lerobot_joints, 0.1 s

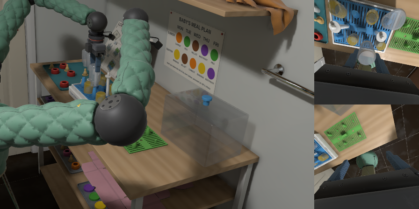R joints 116 44 -86 117 -63 101 -104, 600 -130 312, 0 0 -100, 0 -100 0, 110. L joints -37 120 54 130 116 -85 73, 547 279 207, -1 1 -100, 21 -98 -1, 47. Torso joints 475. Camera 256 -1306 798, 33 85 -42, 94 -31 10
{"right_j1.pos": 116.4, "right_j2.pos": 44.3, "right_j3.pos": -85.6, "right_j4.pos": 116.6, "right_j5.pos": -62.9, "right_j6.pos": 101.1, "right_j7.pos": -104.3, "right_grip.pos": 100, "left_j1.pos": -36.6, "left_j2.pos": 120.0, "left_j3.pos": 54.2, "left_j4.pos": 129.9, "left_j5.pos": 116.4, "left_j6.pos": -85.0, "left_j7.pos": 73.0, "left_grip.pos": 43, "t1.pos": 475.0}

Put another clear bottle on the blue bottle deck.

{"right_j1.pos": 116.4, "right_j2.pos": 44.4, "right_j3.pos": -85.6, "right_j4.pos": 116.7, "right_j5.pos": -62.9, "right_j6.pos": 101.1, "right_j7.pos": -104.3, "right_grip.pos": 100, "left_j1.pos": -37.1, "left_j2.pos": 120.1, "left_j3.pos": 53.7, "left_j4.pos": 130.2, "left_j5.pos": 115.5, "left_j6.pos": -84.0, "left_j7.pos": 73.2, "left_grip.pos": 34, "t1.pos": 475.1}
